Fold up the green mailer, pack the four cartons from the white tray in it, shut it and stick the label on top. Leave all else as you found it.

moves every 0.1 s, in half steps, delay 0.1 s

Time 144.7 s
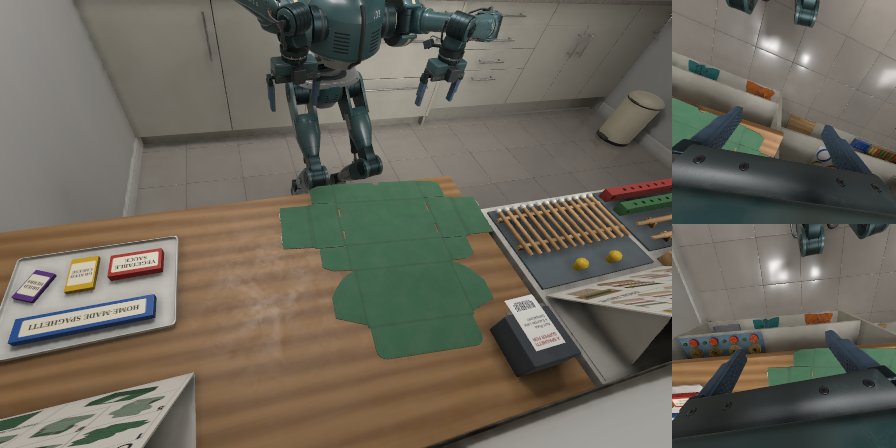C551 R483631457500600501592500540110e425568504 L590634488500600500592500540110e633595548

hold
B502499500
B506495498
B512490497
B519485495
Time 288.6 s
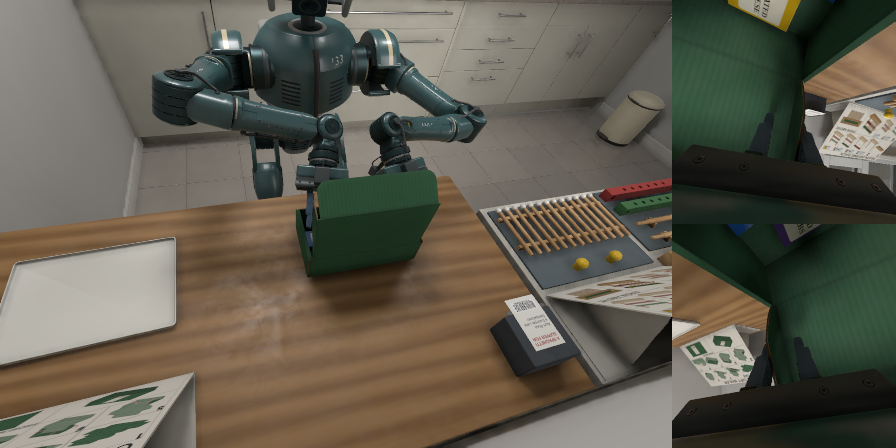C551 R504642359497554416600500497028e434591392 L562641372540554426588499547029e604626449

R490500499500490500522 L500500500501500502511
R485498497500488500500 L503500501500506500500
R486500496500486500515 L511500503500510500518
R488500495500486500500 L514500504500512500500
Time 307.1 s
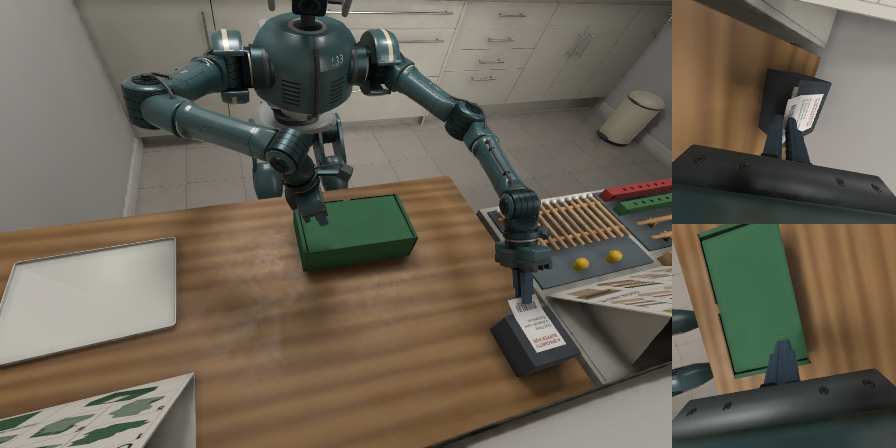C551 R508645366534594508523500403000e420596392 L622660331519570431519429432007e600621443

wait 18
L500504500
L501492497
L502480495
L502472492
L502470492500500500495
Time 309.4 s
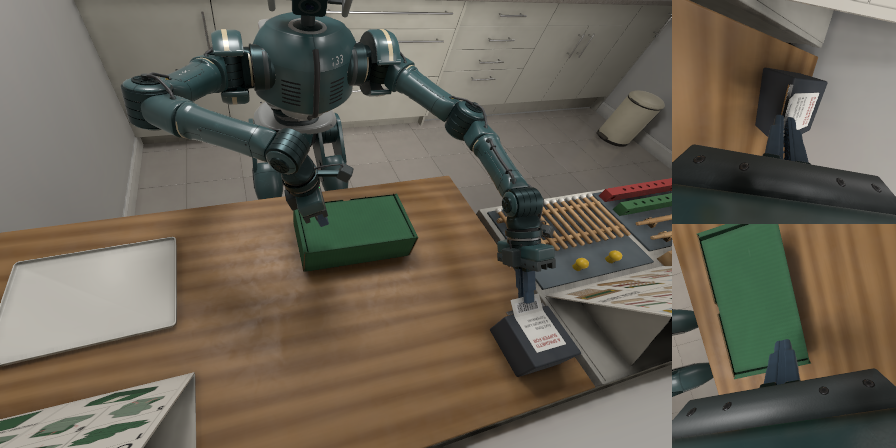C551 R508646366534594508523500403000e420596392 L622657330519571432519429432004e599619442

R500500500 L502466492
L502474495
L501486497
hold
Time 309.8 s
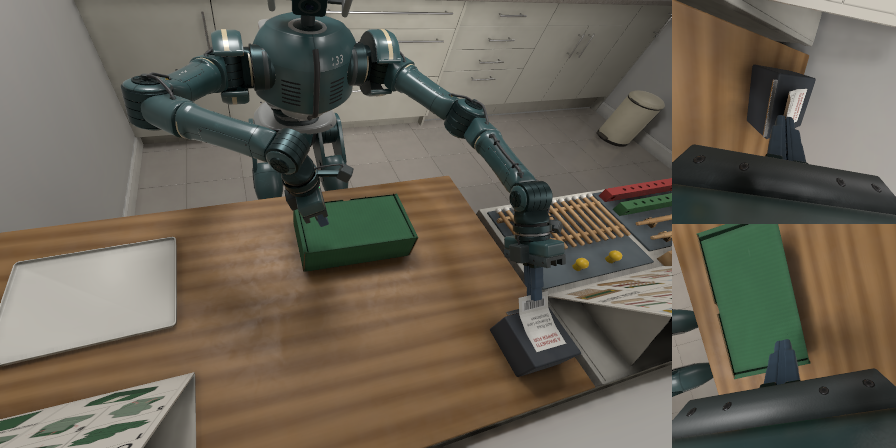C551 R508645366534594508523500403000e420596392 L622652329519571432519429432000e597616440

hold
L500456496
L495414496
L470406512500502500500
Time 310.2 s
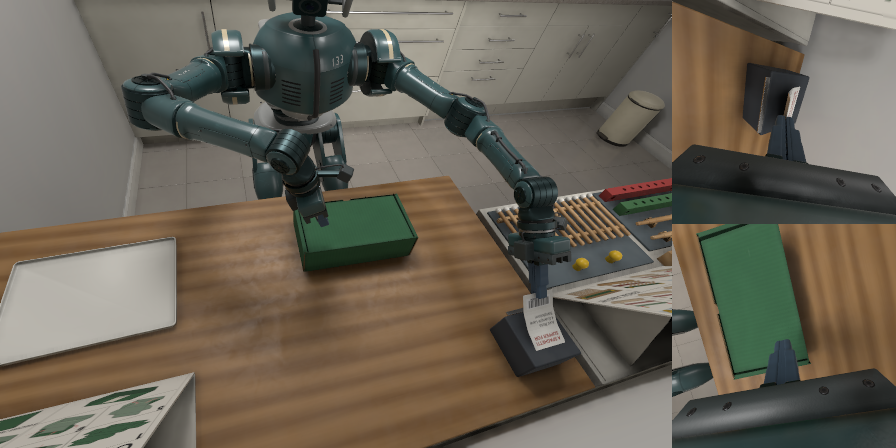C551 R508646366534594508523500403000e420596392 L622642328519571432519429432000e596612439

L447430532
L432464550
L419488559e550496557
L413502567e543498552
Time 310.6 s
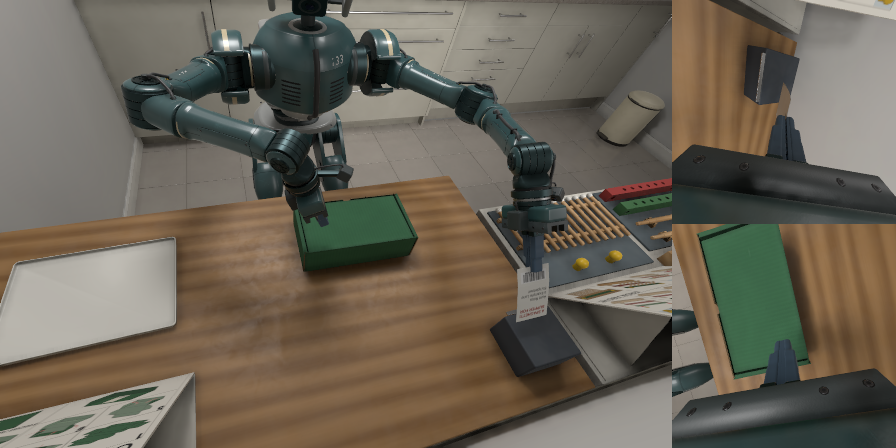C551 R508646366534594508523500403000e420596392 L608632338519570431518429432000e606609449

L413504567501502502500e532498542
L413504565
L410504564
L408504561
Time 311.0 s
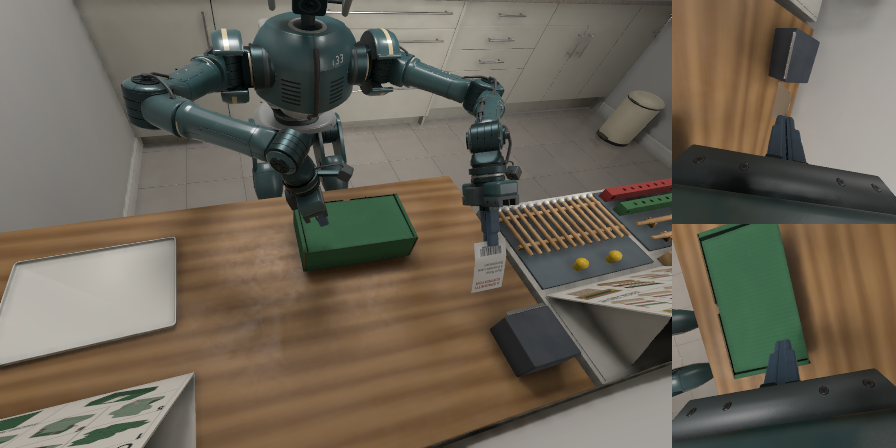C551 R508645366534594508523500403000e420595392 L590632352518570431518429432000e611609457

L406504557
L403506552500502500500
L400506547
L400508542503502501500e479488471
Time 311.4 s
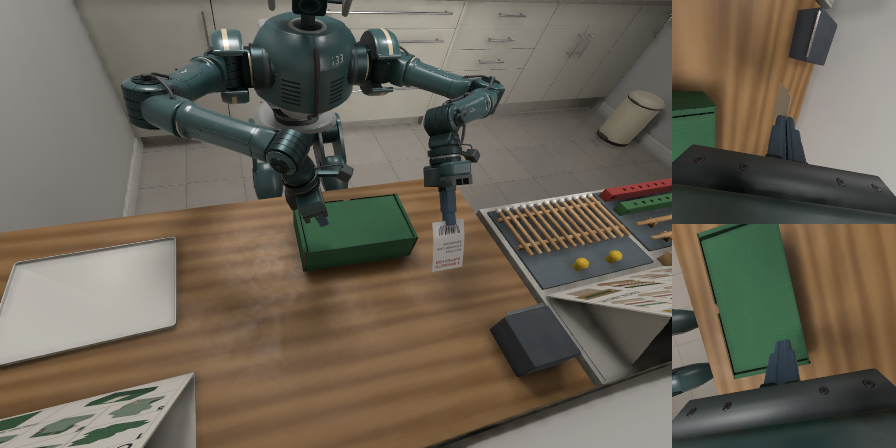C551 R508646366534594508523500403000e420595392 L570633364518570431517429432000e610609456

L402506541
L401506544
L401506544500502500500
L400506542
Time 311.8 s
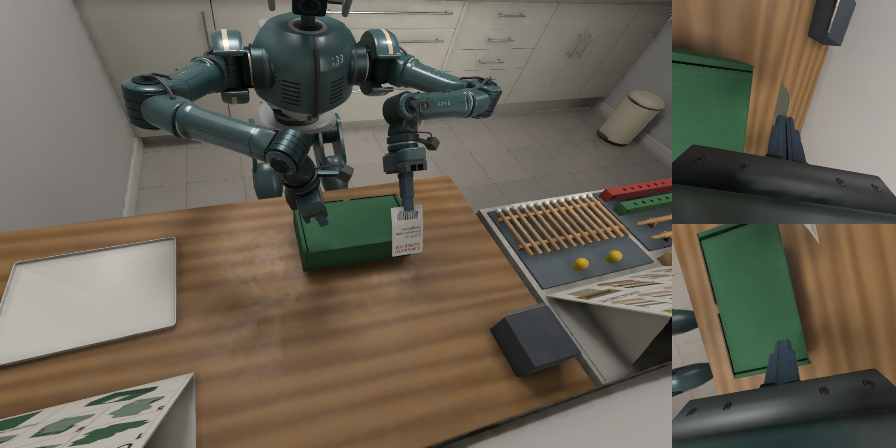C551 R508645366534594508523500403000e420596392 L549634373517570431517429432000e604607448

L402504541
L411504538
L428504531e454486462
L458502519e472488479
